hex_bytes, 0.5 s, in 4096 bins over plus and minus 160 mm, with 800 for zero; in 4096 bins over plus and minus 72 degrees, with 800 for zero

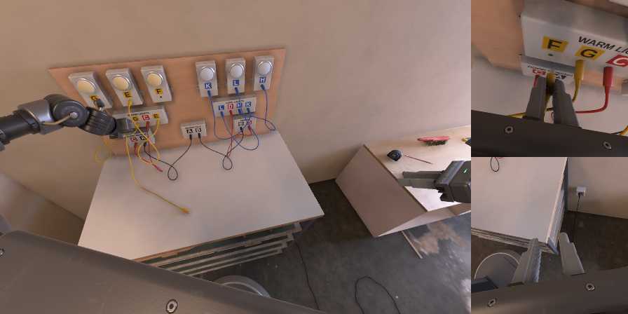R 473 413 267, -38 76 53, 81 -1 58, 25. L -470 513 578, -14 75 64, 98 0 22, 12. Base. Head 12 50. Camera 746, 0 77 64, 100 0 0

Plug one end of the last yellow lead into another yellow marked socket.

800800800800800800C4D8757C684D800800800FEF800800800800800
